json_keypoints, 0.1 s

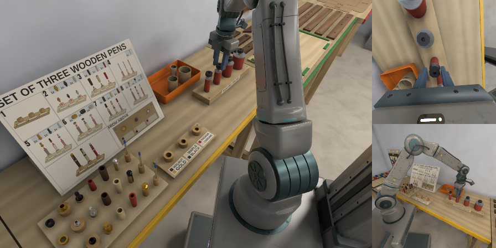R 249 -514 981, 0 0 -100, -79 61 0, 33. Base. Camera 217 312 1495, 12 -67 -73, -97 -23 5
{"arm": {"points": [249.6, -513.6, 1101.3, 270.4, -530.4, 981.4, 228.5, -497.9, 981.3]}, "base": [0.0, 0.0, 0.000]}

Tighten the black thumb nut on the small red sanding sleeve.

{"arm": {"points": [250.0, -513.0, 1101.2, 276.5, -516.5, 981.3, 223.9, -510.6, 981.1]}}
